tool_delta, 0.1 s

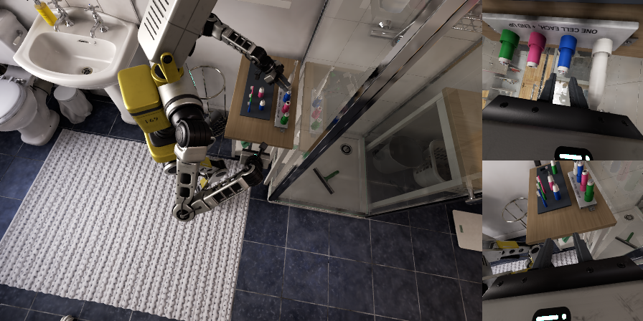R 109 838 394, 15 58 80, 98 0 -19, 39. L 274 867 747, 75 58 -34, 41 0 91, 25. Base. Camera 973, 5 93 37, 100 -5 0

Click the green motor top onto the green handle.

R500500500 L504504481497500479500 B500500500
